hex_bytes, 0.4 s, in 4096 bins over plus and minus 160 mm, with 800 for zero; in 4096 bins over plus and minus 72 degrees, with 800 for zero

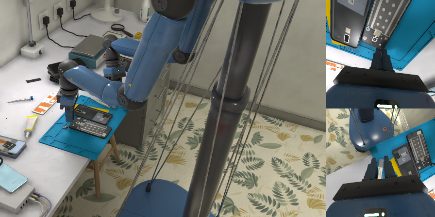R -80 920 1325, 22 88 -42, -52 -26 -81, 22. L -252 941 1158, 0 100 0, -4 0 -100, 7. Base. Camera 989, 8 59 80, 99 -13 0

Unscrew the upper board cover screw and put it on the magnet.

800800800800800800C488008008007FD8042A5FFF800800800
